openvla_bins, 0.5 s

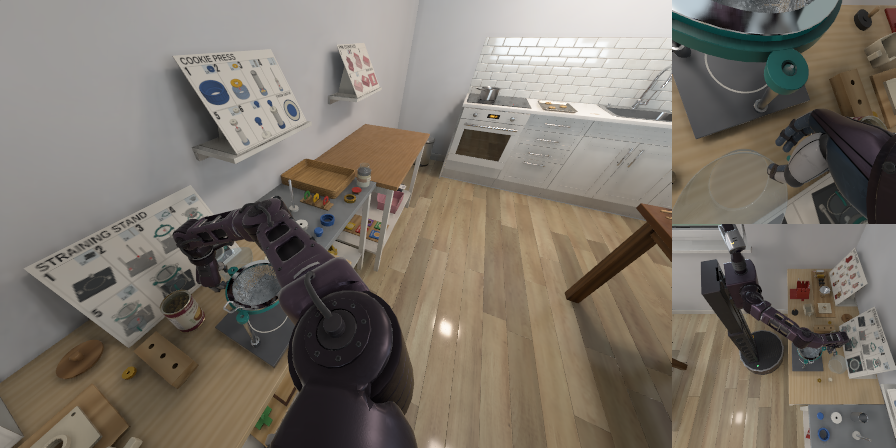R -351 167 709, -1 27 96, 3 96 -27, 24, tips 13 21 104, 20 58 105, 5 58 105, -8 33 55, -18 33 50. Base. Head -77 40. Camera 1472, 0 -76 -65

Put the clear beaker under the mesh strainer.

128 132 142 127 126 128 68 128 127 128 128 128 128 129 127 128 128 128 128 128 128 128 128 128 128 128 128
